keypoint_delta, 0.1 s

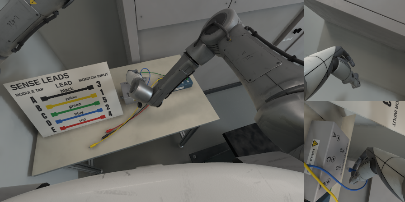R -61 572 514, 41 55 73, -87 0 49, 0, tips 18 39 122, 19 60 123, 7 49 67, -12 47 60. L -322 147 544, -55 70 45, -8 49 -87, 13, tips 16 -30 122, 18 -71 124, 6 -47 80, -11 -44 71. Base. Head -7 58. Camera 696, 0 85 53, 100 0 0

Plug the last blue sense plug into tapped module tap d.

R501507499499500501499500501t503518492i503485491m500500500r500500500 L500500499500502497501497505t500501500i500500500m500500500r500499500 B500500500 E500500
